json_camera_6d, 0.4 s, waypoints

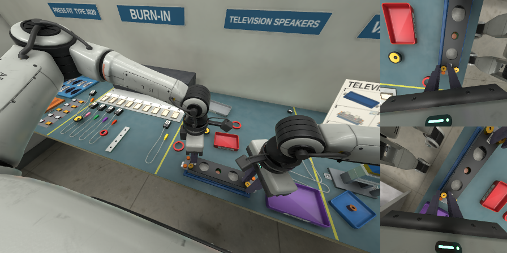R 192 192 419, 0 67 74, -9 -74 67, 23. L 16 115 489, 0 67 74, -6 74 -67, 23. Base. Camera 497, 0 -67 -74
{"right": {"position": [0.192, 0.192, 0.419], "rotation": [-0.996, 0.065, -0.059, -0.088, -0.738, 0.669], "gripper": 0.023}, "left": {"position": [0.016, 0.115, 0.489], "rotation": [0.998, 0.045, -0.041, -0.061, 0.739, -0.671], "gripper": 0.023}, "base": [0.000, 0.000, 0.000]}

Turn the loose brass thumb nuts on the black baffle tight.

{"right": {"position": [0.192, 0.192, 0.419], "rotation": [-0.547, 0.618, -0.565, -0.837, -0.403, 0.371], "gripper": 0.023}, "left": {"position": [0.016, 0.115, 0.489], "rotation": [0.670, -0.547, 0.501, 0.742, 0.496, -0.451], "gripper": 0.023}, "base": [0.000, 0.000, 0.000]}
